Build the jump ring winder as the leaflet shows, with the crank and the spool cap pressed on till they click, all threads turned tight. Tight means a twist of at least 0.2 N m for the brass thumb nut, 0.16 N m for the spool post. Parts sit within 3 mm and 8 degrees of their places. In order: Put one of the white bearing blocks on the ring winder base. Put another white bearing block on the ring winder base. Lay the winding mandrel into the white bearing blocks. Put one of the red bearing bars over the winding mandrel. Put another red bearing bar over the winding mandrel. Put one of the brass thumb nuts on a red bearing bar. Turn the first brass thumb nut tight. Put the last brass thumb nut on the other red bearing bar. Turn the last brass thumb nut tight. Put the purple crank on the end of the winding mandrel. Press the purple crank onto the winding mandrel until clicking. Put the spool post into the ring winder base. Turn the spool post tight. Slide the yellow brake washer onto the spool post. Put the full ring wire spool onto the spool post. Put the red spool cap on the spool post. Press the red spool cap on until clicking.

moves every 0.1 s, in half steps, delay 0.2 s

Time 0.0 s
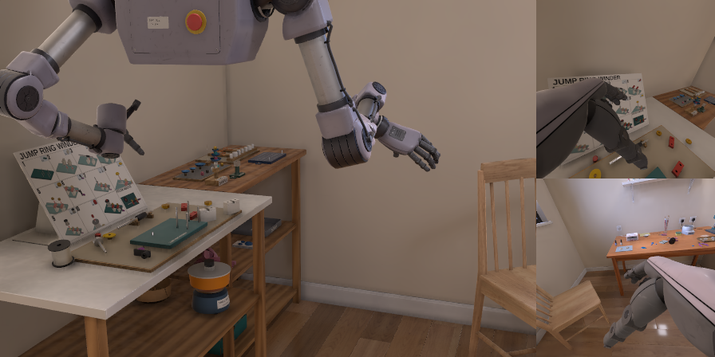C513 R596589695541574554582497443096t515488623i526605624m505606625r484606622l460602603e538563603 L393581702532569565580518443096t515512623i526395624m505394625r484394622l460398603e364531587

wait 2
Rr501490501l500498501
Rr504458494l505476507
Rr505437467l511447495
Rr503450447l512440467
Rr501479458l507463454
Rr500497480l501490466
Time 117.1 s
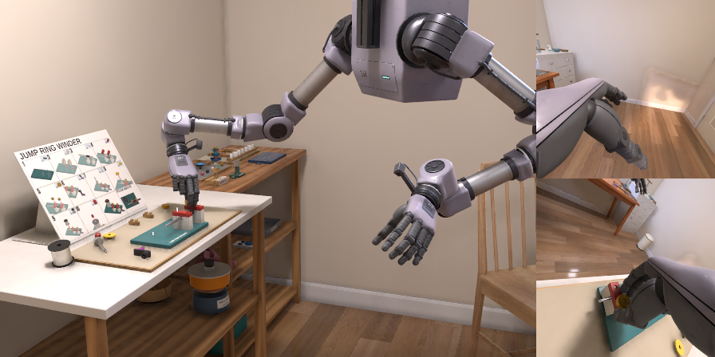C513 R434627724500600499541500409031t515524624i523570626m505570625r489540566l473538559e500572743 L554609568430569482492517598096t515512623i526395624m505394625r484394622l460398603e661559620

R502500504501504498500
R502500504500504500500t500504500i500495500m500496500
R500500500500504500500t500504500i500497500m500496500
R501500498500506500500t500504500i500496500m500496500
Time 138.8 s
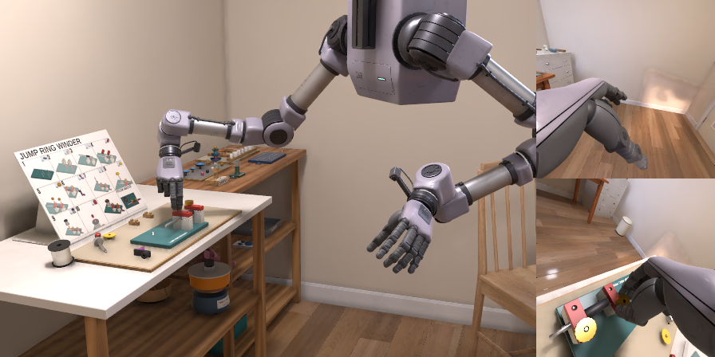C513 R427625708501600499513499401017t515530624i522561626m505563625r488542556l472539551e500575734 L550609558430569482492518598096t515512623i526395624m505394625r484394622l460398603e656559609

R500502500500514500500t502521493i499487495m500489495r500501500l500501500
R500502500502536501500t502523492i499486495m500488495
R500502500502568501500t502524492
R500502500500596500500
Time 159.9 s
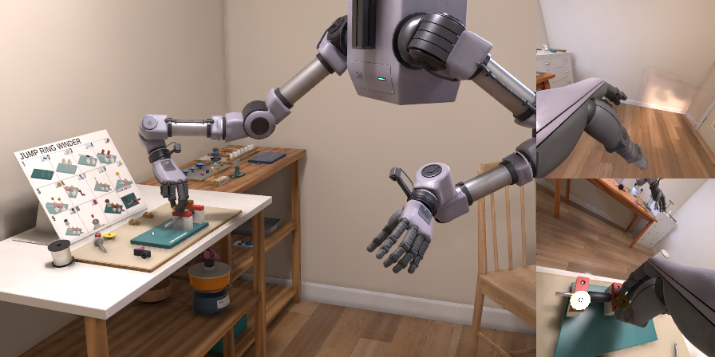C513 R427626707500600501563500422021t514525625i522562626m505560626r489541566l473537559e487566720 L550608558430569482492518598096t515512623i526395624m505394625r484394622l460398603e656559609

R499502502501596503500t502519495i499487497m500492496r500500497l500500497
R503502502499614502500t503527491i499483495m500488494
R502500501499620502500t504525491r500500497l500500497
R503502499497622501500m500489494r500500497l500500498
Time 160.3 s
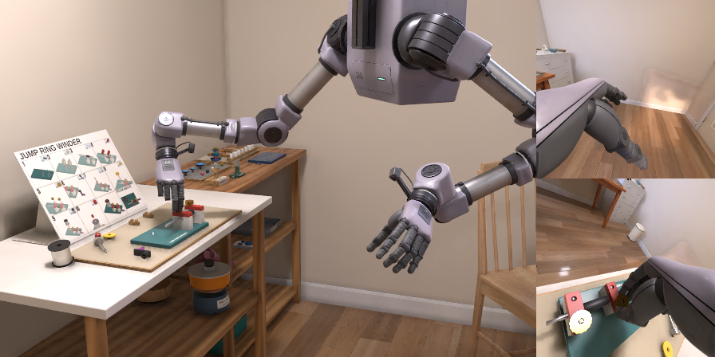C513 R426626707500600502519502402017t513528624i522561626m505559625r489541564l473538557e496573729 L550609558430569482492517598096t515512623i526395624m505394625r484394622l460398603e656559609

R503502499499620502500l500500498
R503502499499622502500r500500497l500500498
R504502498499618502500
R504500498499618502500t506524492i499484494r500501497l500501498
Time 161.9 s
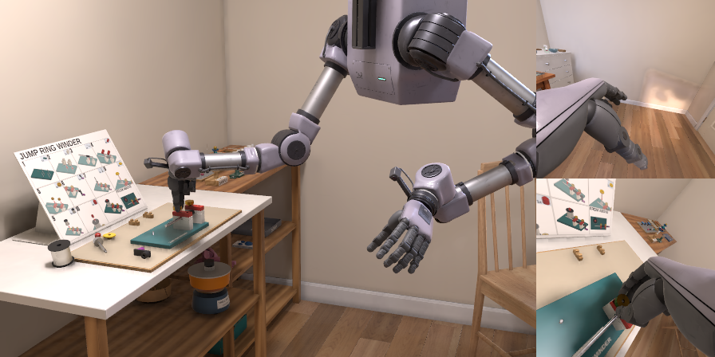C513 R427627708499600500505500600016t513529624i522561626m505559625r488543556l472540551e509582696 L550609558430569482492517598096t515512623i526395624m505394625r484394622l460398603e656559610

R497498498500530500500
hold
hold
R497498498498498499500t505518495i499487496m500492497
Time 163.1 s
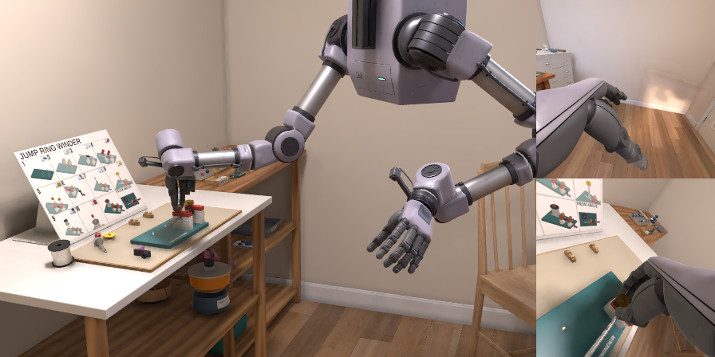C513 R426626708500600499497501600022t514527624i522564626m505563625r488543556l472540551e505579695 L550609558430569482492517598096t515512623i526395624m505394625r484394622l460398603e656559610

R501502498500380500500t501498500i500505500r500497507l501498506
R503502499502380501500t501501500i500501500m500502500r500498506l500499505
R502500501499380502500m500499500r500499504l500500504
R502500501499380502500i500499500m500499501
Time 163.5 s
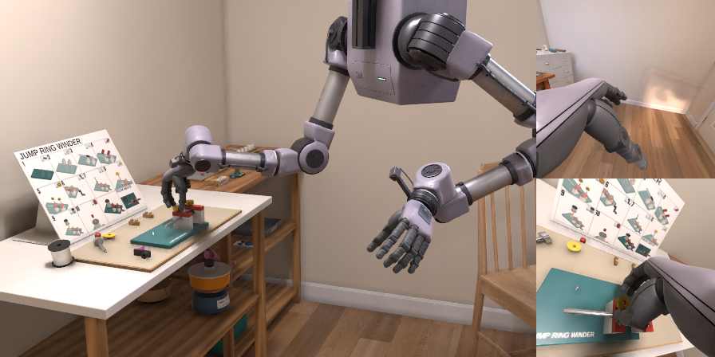C513 R426625707501600500422501563034t514522624i523571625m505571624r489540562l473538556e522590703 L550609558430569482492517598096t515512623i526395624m505394625r484394622l460398603e656559609

R502502501499378502500
R501502498497378501500r500500501
R502502501497380498500
R501500503498380499500
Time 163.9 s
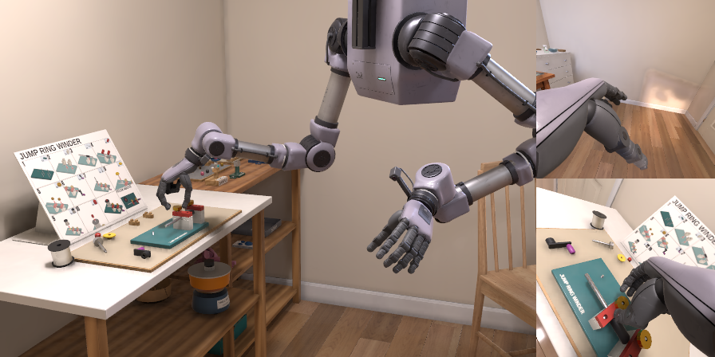C513 R426626707500600501402500483032t515523624i523570625m505570625r489540565l473538559e529592722 L550609558430569482492517598096t515512623i526395624m505394625r484394622l460398603e657559609

R501500503498378499500
R501500503497378498500
R501498503498380496500
R501498503498380496500
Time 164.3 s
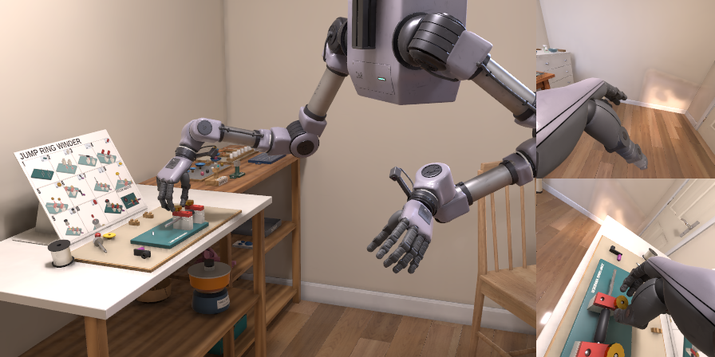C513 R426626707499600501449500414032t515523624i523570625m505570625r489540566l473538559e518584739 L550609558430569482492517598096t515512623i526395624m505394625r484394622l460398603e657559609

R500498500499380497500
R500500500499380497500
R503502499499388497500
R504498498499424494500
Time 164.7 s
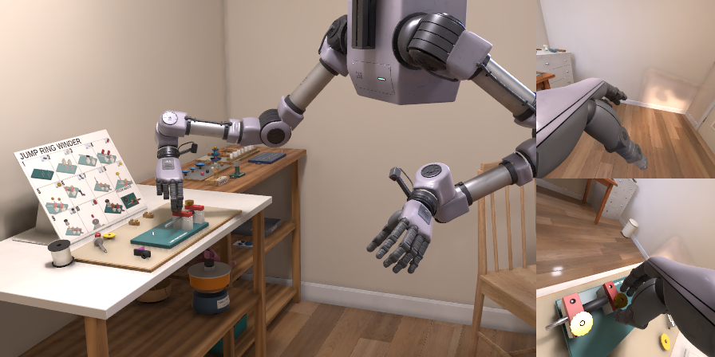C513 R426626707498600500530501405032t515523624i523570625m505570625r489540566l473538559e498574732 L550609558430569482492518598096t515512623i526395624m505394625r484394622l460398603e656559609

R504498498500468496500
hold
hold
R503498502501502498500t500501500i500499500m500498500
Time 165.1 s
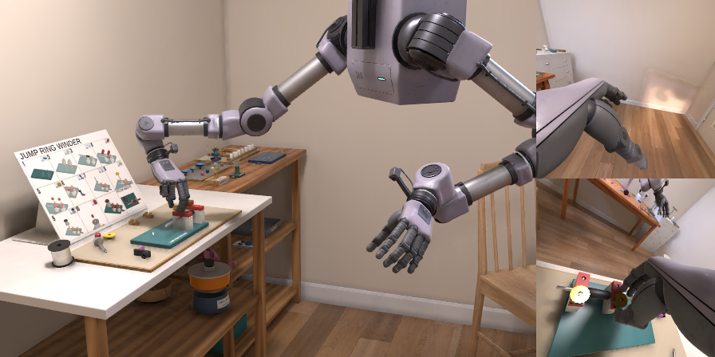C513 R426626707500600499568499427032t515523624i523570625m505570625r489540566l473538559e484564719 L549609558430569482492518598096t515512623i526395624m505394625r484394622l460398603e656559610

R506498506504504498500t500504500i500496500m500495500
R507500507503506499500i500496500m500495500
R503500502500506500500t500504500i500496500m500495500
R502500501500506500500t500503500i500496500m500495500
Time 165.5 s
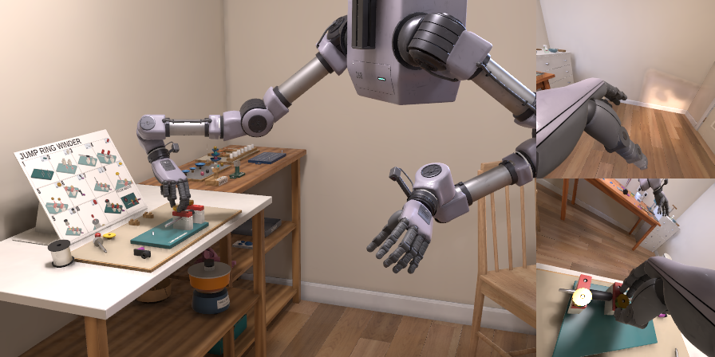C513 R427626708501600501567500426027t515526624i522568625m505567625r489540566l473538559e485564719 L550609558430569482492517598096t515512623i526395624m505394625r484394622l460398603e656559609

R498500499500506500500t500501500i500496500m500495500
R500500500500512500500t500498500i500495500m500499499
R500500500500526500500i500495500m500500499
R499502502500562500500t500501500i500500499m500498499
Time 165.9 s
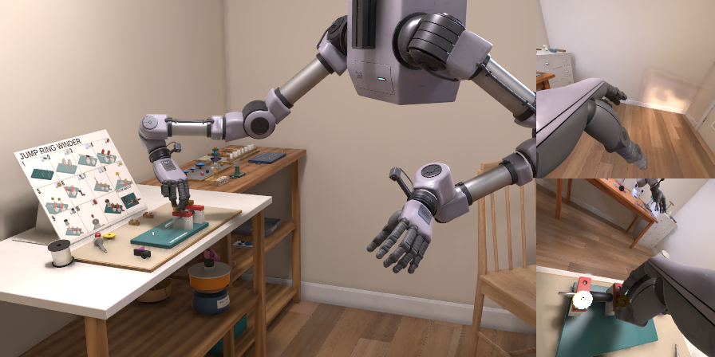C513 R427626708500600500564500423021t515527624i522563625m505563626r489540566l473538559e487566720 L550609558430569482492518598096t515512623i526395624m505394625r484394622l460398603e656559609

R499502502502596501500t501511498i500496498m500493498r500500499l500500499
R502500501502614501500t502521494i499491497m500489496r500500497l500500497
R500500500499620502500t502525491i499487496m500485494
R499500502499620502500t502523492r500500497l500500498
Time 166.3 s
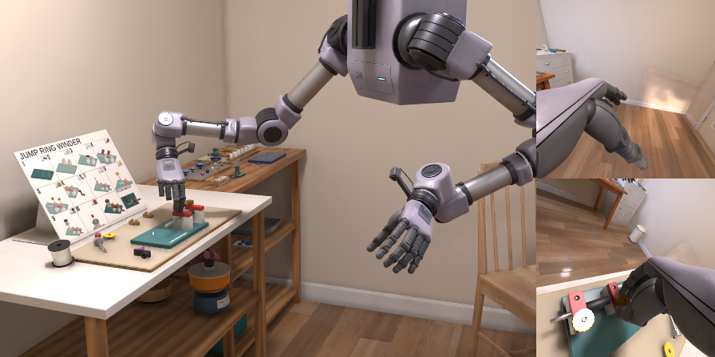C513 R427626708501600502520502402018t515530624i522562625m505563626r489540566l473538559e496573730 L550609558430569482492517598096t515512623i526395624m505394625r484394622l460398603e657559609

R499500502499620502500m500485494r500500497l500500498
R499500502501622503500l500500498
R499500502501618503500r500500497l500500498
R498500503502620501500l500501498
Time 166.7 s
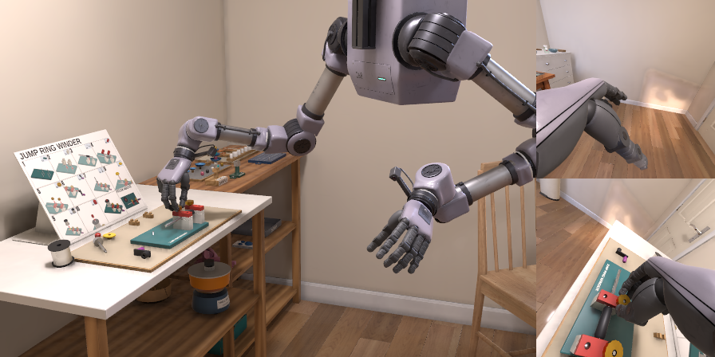C513 R427626707502600500439501420016t515531624i522561625m505563626r489540561l473538556e516583740 L550608558430569482492518598096t515512623i526395624m505394625r484394622l460398603e656559609

R498500503502614501500r500501497l500501498
R500500504503590502500
R500500504503560502500r500501498l500501498
R501500506503542499500
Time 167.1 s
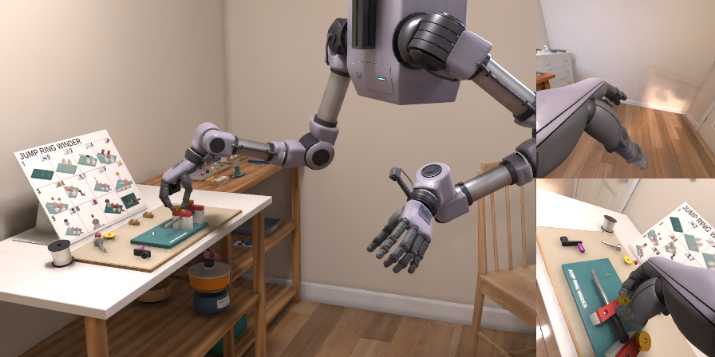C513 R427626707501600499401501490016t515531624i522561625m505563626r488541558l473539553e528591727 L550608558430569482492518598096t515512623i526395624m505394625r484394622l460398603e656559610

R501500506503538499500
R501500506503538499500r500501499l500501499
R502500504503544499500
R501500506501572498500
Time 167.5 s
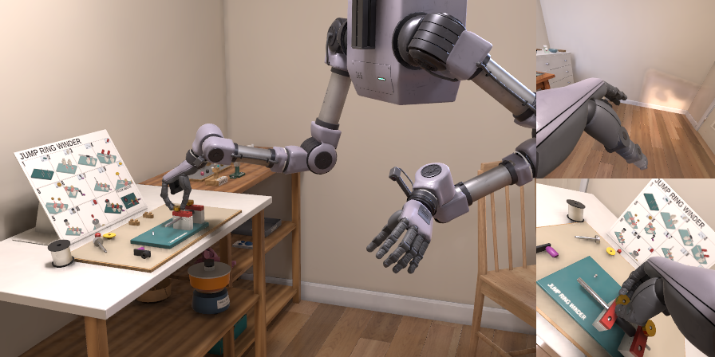C513 R426626707500600500402500521016t516531624i522561625m505562626r488541557l472540551e529592717 L549608558430569482492518598096t515512623i526395624m505394625r484394622l460398603e656559610

R501500506501600498500
R502500504503616499500
R502500504504614498500
R502500504504588498500
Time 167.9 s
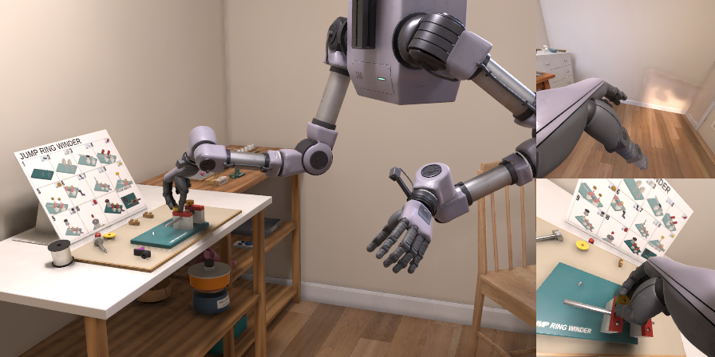C513 R426626707500600499428501570016t516531624i522561625m505562626r488542556l472541551e525591706 L549608558430569482492518598096t515512623i526395624m505394625r484394622l460398603e656559610

R504500505503560499500
R505500503501544498500
R503500502501540498500
R503500502501540498500
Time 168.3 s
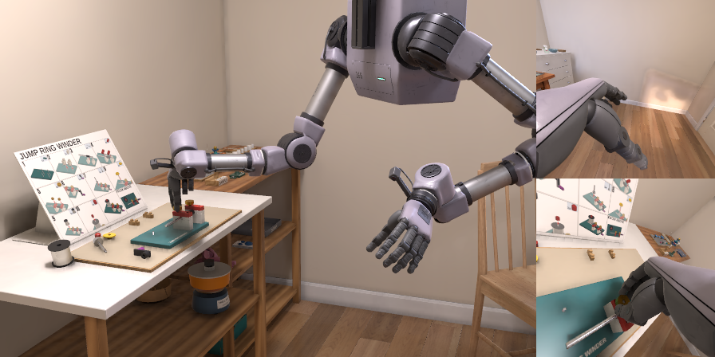C513 R426626708499600500477499597016t516530624i522561625m505562626r488542556l472541551e513585697 L549608558430569482492518598096t515512623i526395624m505394625r484394622l460398603e656559610

R503500502499544497500
R503500502498570499500
R503500502500592500500
R503500502501570498500t500523491r500501500
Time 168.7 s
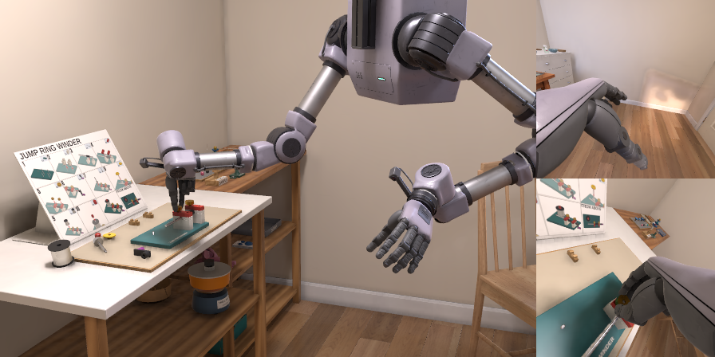C513 R426626708500600500508500600016t516530624i522561625m505562626r488542556l472541551e506580695 L549608558430569482492518598096t515512623i526395624m505394625r484394622l460398603e656559609

R504498500499530497500
R504500500
hold
R500500500500500500500
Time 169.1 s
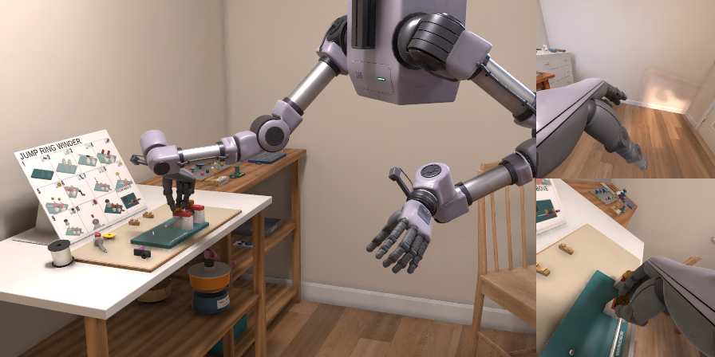C513 R426626708500600501547499588016t515530624i522560625m505562626r488543556l472541551e495572694 L549609558430569482492518598096t515512623i526395624m505394625r484394622l460398603e656559609

hold
hold
hold
R500500500500500500500
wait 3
Rt502522492i499491496m500487494
R503500499500496500500t501511497i500495498m500494497
R503500499498492499500t500499500i500500501m500499500
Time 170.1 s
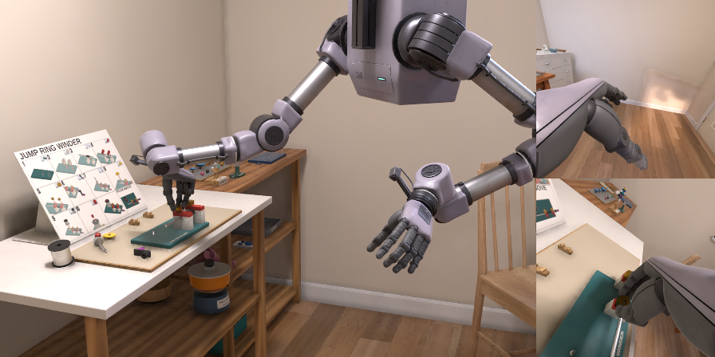C513 R426626708500600501547499588016t515530624i522560625m505562626r488543556l472541551e494571694 L550609558430569482492518598096t515512623i526395624m505394625r484394622l460398603e656559609

R503500499498488499500i500501500m500501500
R503498499500478500500
R501498498500442500500t499500500i500501500m500501500
R501498498498404499500t499499500i500501500m500502500
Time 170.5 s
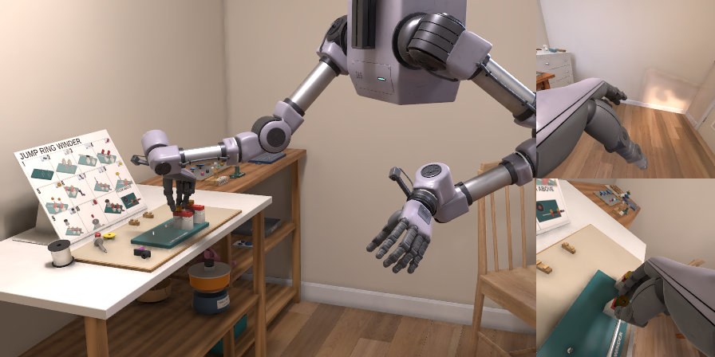C513 R426626708500600500541500591020t515527624i522561625m505563626r488543556l472541551e496573695 L549609558430569482492517598096t515512623i526395624m505394625r484394622l460398603e656559609

R501498498500384500500t499496500i501506500m500506500r500499501l500500501
R501498498500378500500t500495500i501507500m500507500r500498505l500499504
R501500498500380500500t500497500i501507500m500505499r500499505l501497505
R500500500500378500500t501500500i500503500r500499505l501498506
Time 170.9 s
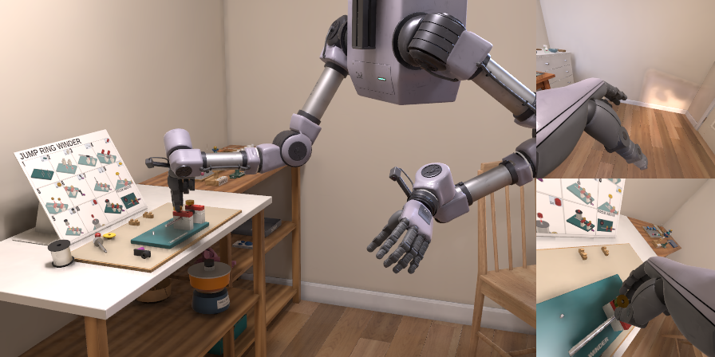C513 R426626708501600500477500597027t514525624i522566625m505567626r488542557l472540551e510583697 L550609558430569482492517598096t515512623i526395624m505394625r484394622l460398603e656559610

R502500501499378502500r500499505
R500498500499378502500i500499500r500499504l500500503
R500498500497378501500r500499503
R500498500497380501500
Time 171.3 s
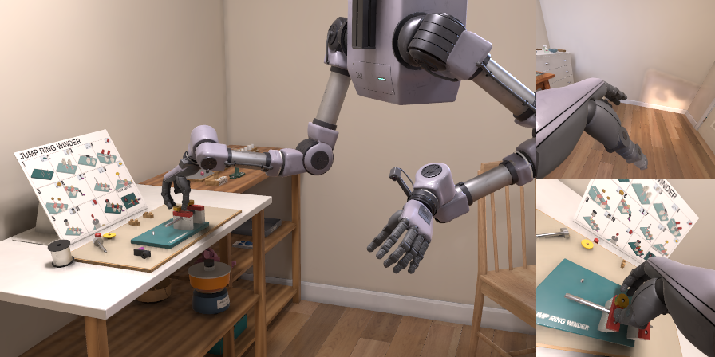C513 R427626708502600501411501546032t515524624i523571625m505570625r489540564l473538558e526591707 L550608558430569482492517598096t515512623i526395624m505394625r484394622l460398603e656559609

R499498502497378501500m500499500r500500501l500500501
R500498500497380501500
R500498500496378500500
R500498500497378498500
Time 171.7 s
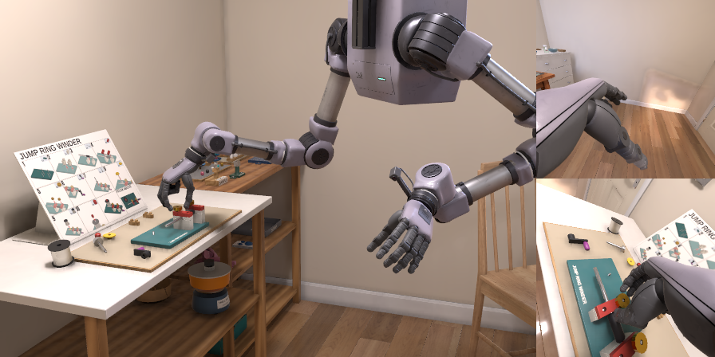C513 R427626708501600502407502463031t515524624i523570625m505570625r489540566l473538559e528591728 L550609558430569482492517598096t515512623i526395624m505394625r484394622l460398603e657559609

R499496502497380498500
R499496502497380498500
R499496502497380498500
R499498502497378498500
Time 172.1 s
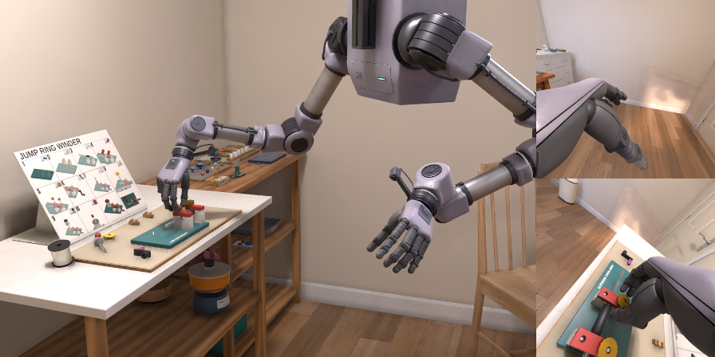C513 R427626708500600502467502406031t515524624i523570625m505569625r489540566l473538560e514582740 L550609558430569482492517598096t515512623i526395624m505394625r484394622l460398603e657559609

R497500501498380496500
R498500499498384496500
R502498497499424497500
R504496498501470498500
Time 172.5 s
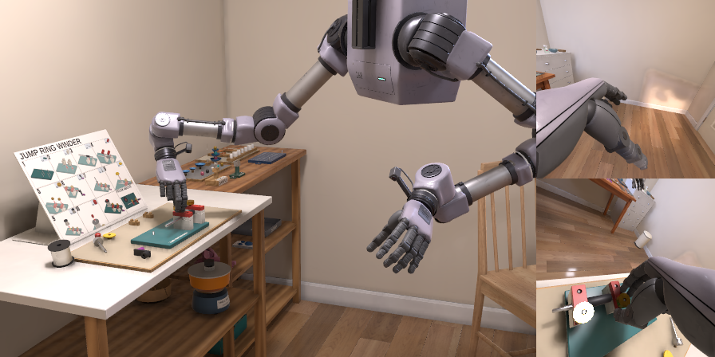C513 R427627708500600500549500413031t515524624i523570625m505569625r489540566l473538560e494572728 L550609558430569482492518598096t515512623i526395624m505394625r484394622l460398603e656559610

hold
R500498500501500498500
hold
R500500500
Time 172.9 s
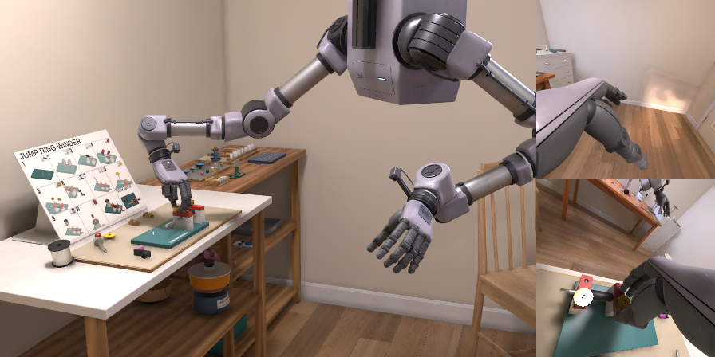C513 R427626708500600500568500426031t515524624i523570625m505569625r489540566l473538560e486565719 L550609558430569482492517598096t515512623i526395624m505394625r484394622l460398603e656559610

hold
Rt500501500i500499500m500499500
R498502499500502500500t500504500i500496500m500496500
R498502499499504502500i500496500
R498502499499504502500t500504500i500495500m500496500
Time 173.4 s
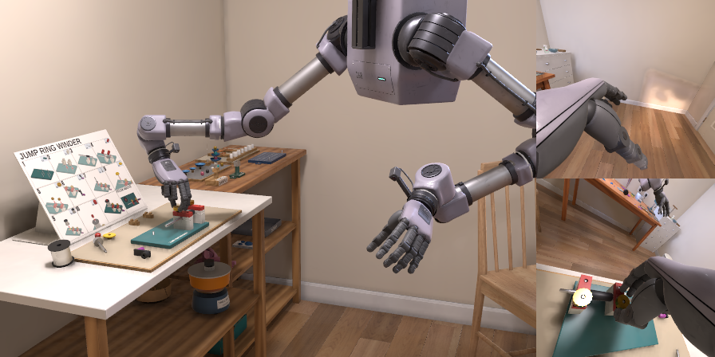C513 R427626708501600500568500426031t515524624i522569625m505569625r489540566l473538560e485565719 L550609558430569482492518598096t515512623i526395624m505394625r484394622l460398603e656559609

R499500502500504500500t500504500i500495500m500496500
R499500502500506500500t500499500i500495500m500496500
R500500500500508500500i500499500m500496500
R502500501500512500500t500501500i500498500m500501500
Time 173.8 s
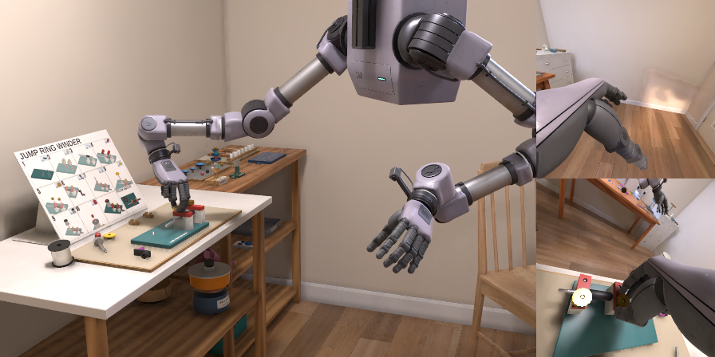C513 R427626708500600500566500425022t515528624i522564625m505564625r489540566l473538560e486565720 L550609558430569482492517598096t515512623i526395624m505394625r484394622l460398603e656559609

R499500502500526500500t501511497i500494498m500497498r500500499l500500499
R499502502502560501500t501519495i499491497m500493497r500500497l500500497
R500502500502596501500t502516496
R502500501499614502500t502516495i499489496m500493497r500500497l500500498
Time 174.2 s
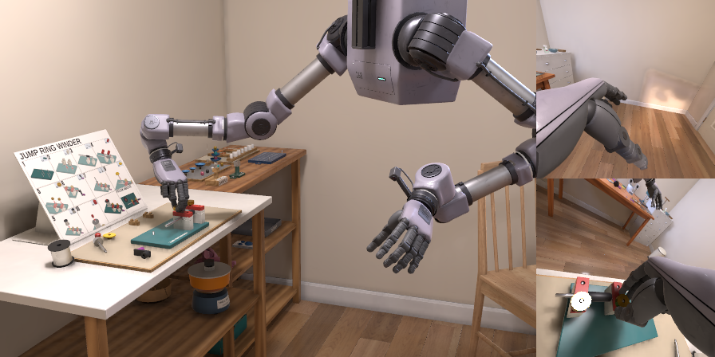C513 R427626708500600500557500418020t515528624i522563626m505563625r489540566l473538559e488567722 L549608558430569482492518598096t515512623i526395624m505394625r484394622l460398603e656559609

R501500498499620502500t503518494i499488496m500492496r500500497l500500498
R501500498499620502500t503521493i499487496m500491496l500500498
R501500498499620502500t504523492i499486495m500490496r500500497l500500498
R499500497498618503500l500500498
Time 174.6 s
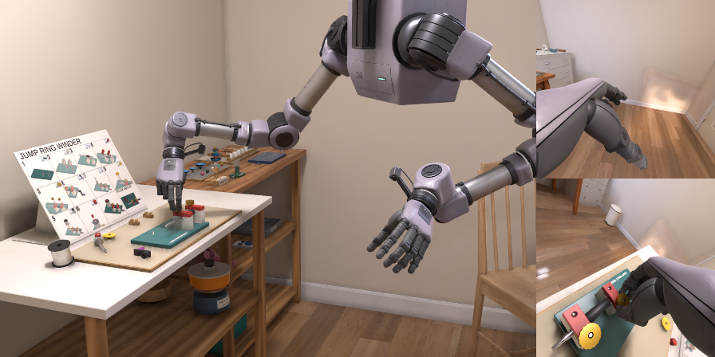C513 R427627708501600502488502401017t514530624i522563625m505562624r489540562l473538556e506579737 L550609558430569482492517598096t515512623i526395624m505394625r484394622l460398603e657559609

R498500499498618503500r500501497l500501498
R498500499501620503500l500501498
R498500499502622501500
R498500499502620501500r500501498l500501498
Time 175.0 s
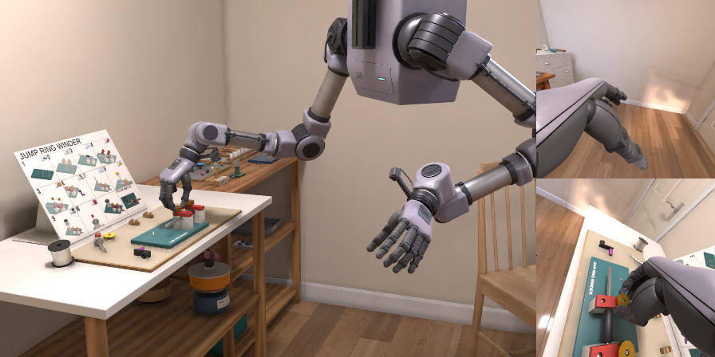C513 R427627708501600500418501443017t514530624i522562625m505561624r489540559l473538554e524587737 L550609558430569482492517598096t515512623i526395624m505394625r484394622l460398603e656559610

R498500499502620501500
R498500499503620502500
R498500499503620499500
R497500501503618499500
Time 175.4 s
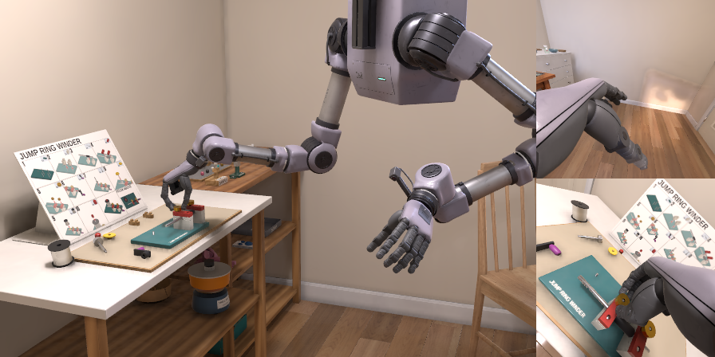C513 R427627708501600499403501524017t515530624i522562625m505561624r488542556l472540551e529592716 L550609558430569482492518598096t515512623i526395624m505394625r484394622l460398603e656559610

R497500501503620499500
R497500501503618499500
R497500501503620499500
R497500501503618499500
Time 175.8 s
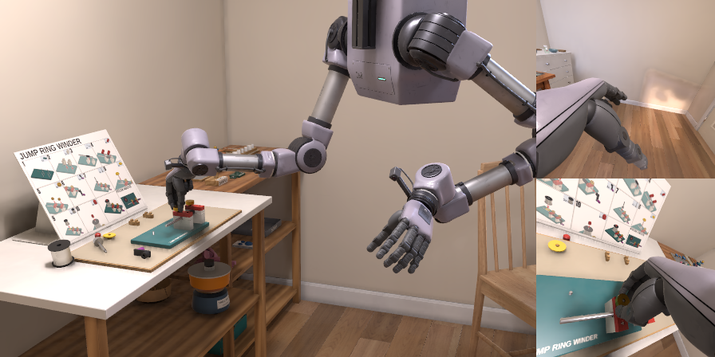C513 R427627708500600499453501588017t514530624i522562625m505561624r488542556l472540551e518588700 L550608558430569482492518598096t515512623i526395624m505394625r484394622l460398603e656559610

R499498502501612498500t505524491i499487496r500501500l500501500
R499498502501576498500
R499498502
hold
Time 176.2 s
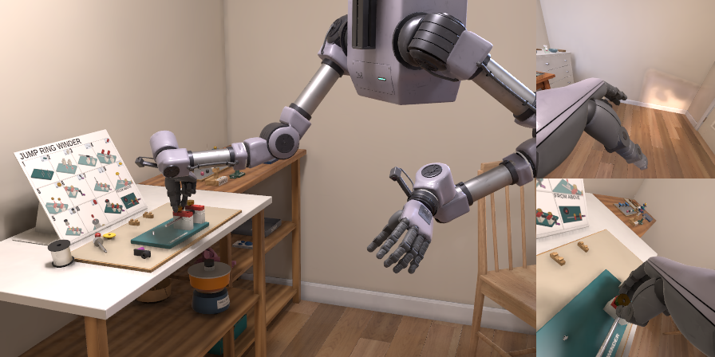C513 R427627708499600499534501594017t514530624i522562625m505561624r488542556l472540551e499575695 L550609558430569482492518598096t515512623i526395624m505394625r484394622l460398603e657559609

hold
Rt504518494i499490496m500493497
R499498502501496498500t501506499i500496499m500498499
R499498502501488498500t500499500i500501500m500501500
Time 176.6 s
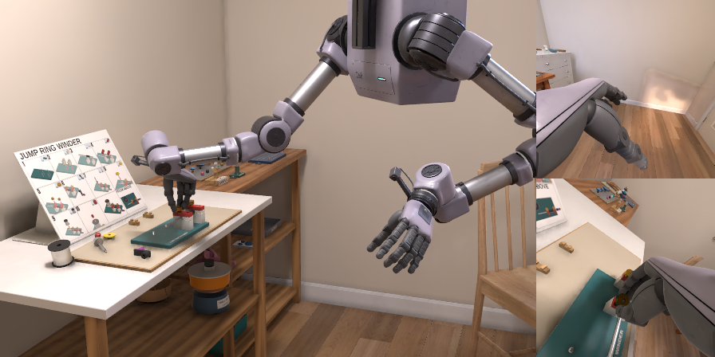C513 R427627708500600500546500589017t514530624i522562625m505561624r488543556l472541551e495572694 L550608558430569482492518598096t515512623i526395624m505394625r484394622l460398603e657559609

R497498501500476500500
R497498501500442500500i500501500m500501500
R498498499500404500500t500500499i500501500m500501500
R501498498500384500500t500498500i500503500m500502500
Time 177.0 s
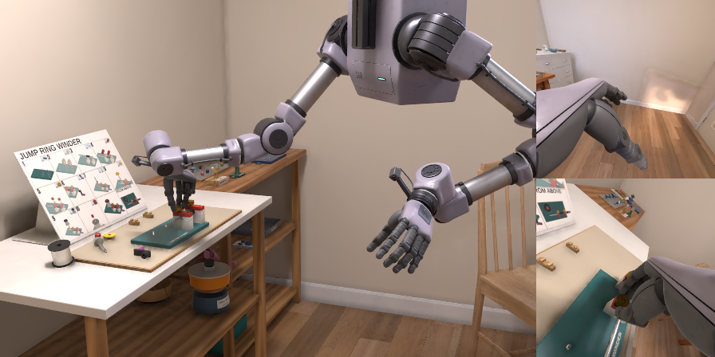C513 R426627708500600500534500594021t514527624i522564625m505563625r488543556l472541551e497574695 L550609558430569482492518598096t515512623i526395624m505394625r484394622l460398603e656559609

R501498498500382500500t500495500i501506500m500505500r500499503l500499502
R501500498500380500500t501495500r500499505l501498505
R503500499500380500500t501497500m500504500r500499505l501498506
R503500499499380502500t501500500r500499505l500498505
